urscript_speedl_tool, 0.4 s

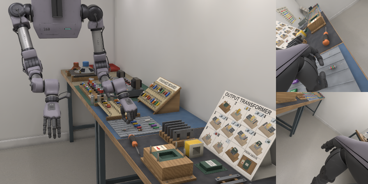R -386 615 1507, -1 100 -1, 24 0 -97, 96, tips 15 -12 123, 26 105 124, 5 106 125, -16 106 122, -40 102 103. L -56 669 1764, -1 100 0, -56 -1 83, 7, tips 15 -31 109, 22 -61 110, 5 -43 74, -11 -40 66, -27 -37 60. Base. Camera 1516, 0 27 96, 100 -1 0

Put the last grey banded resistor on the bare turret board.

speedl(in_tool([0.000, 0.000, 0.000, 0.00, 0.00, 0.00]), a=5) # right
rq_move(0) # right
set_thumb([0.000, 0.000, 0.000]) # right
set_index([0.000, 0.000, 0.000]) # right
set_middle([0.000, 0.000, 0.000]) # right
set_ring([0.000, 0.000, 0.000]) # right
set_little([0.000, 0.000, 0.000]) # right
speedl(in_tool([0.014, -0.008, 0.016, 0.00, 0.00, 0.00]), a=5) # left
rq_move(245) # left
set_thumb([0.002, -0.005, -0.003]) # left
set_index([0.000, 0.005, -0.003]) # left
set_middle([0.000, 0.000, 0.000]) # left
set_ring([0.000, 0.000, 0.000]) # left
set_little([0.000, 0.000, 0.000]) # left
set_base([0.000, 0.000, 0.000])
